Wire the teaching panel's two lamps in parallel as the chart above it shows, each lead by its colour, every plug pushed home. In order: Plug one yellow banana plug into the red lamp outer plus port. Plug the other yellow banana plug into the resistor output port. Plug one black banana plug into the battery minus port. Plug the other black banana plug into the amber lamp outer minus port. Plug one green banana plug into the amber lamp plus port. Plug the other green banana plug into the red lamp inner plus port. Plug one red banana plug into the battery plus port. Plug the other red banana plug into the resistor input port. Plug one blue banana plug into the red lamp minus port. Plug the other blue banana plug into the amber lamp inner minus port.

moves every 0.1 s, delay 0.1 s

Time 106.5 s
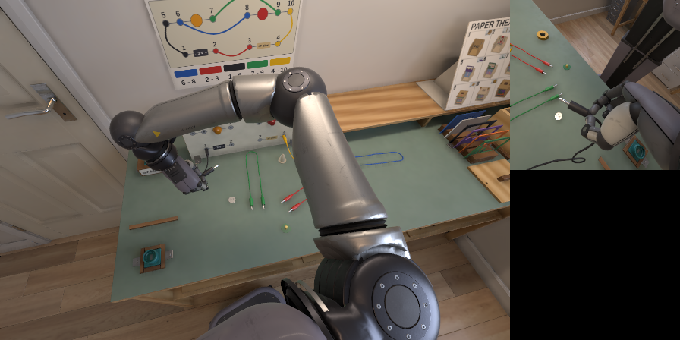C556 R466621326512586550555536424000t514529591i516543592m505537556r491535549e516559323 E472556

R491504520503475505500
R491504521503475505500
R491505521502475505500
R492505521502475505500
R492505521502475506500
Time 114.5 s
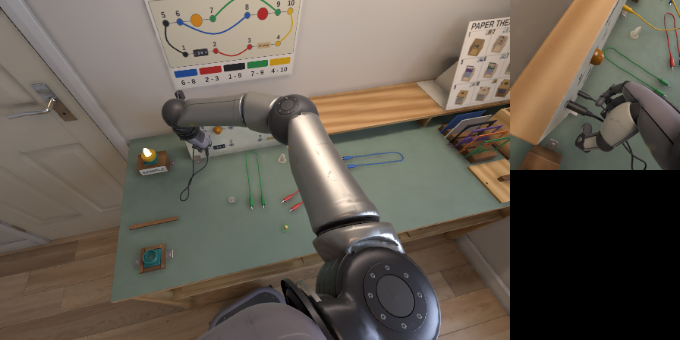C556 R449641372445578530582557505021t514517591i514563592m505537562r491534555e517573325 E472556

R510481493
R513474491500502499500
R517471489500505499500e520485502
R517472488500510498500
R517478488501515497500
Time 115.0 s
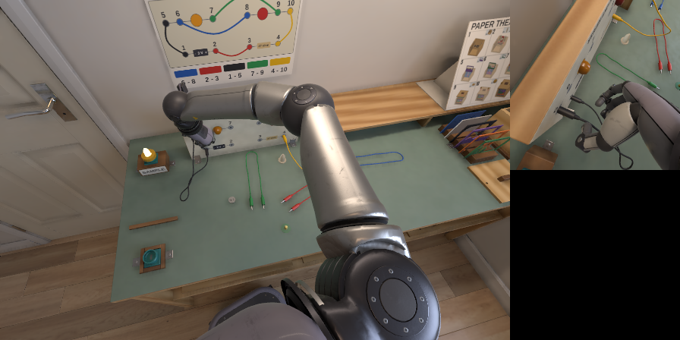C556 R454632369447578532583556502021t514517591i514563592m505537562r491534555e523568326 E472556

R516485488501520496500i500499500
R515491488501523496500
R515495488500524495500
R514497489500525495500
R514497489500525495500
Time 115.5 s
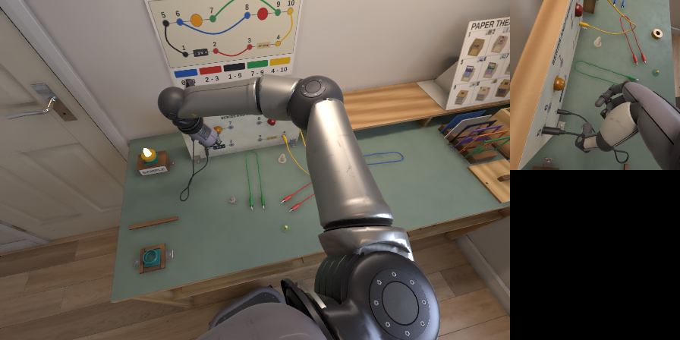C556 R461629365463580547583551477020t514517591i514562592m505537562r491534555e524565326 E472556

R513497489499525495500
R514497490499525495500
R514498490499526495500
R514498490499526495500
R513498490499525496500
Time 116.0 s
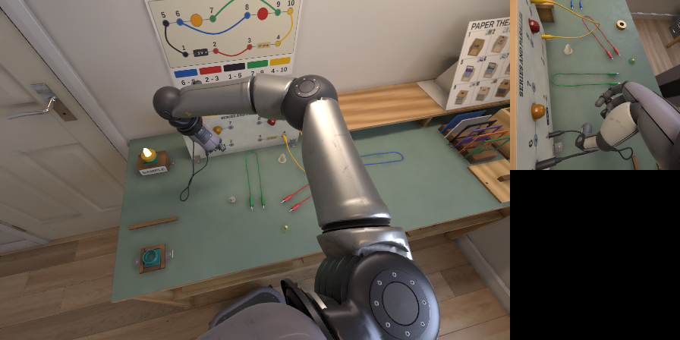C556 R467628362486583555573546449020t514517591i514562592m505537562r491534555e521564325 E472556

R513498490498525496500
R514498490498525496500
R514498490497525496500
R514497491497525496500
R514498491497525496500
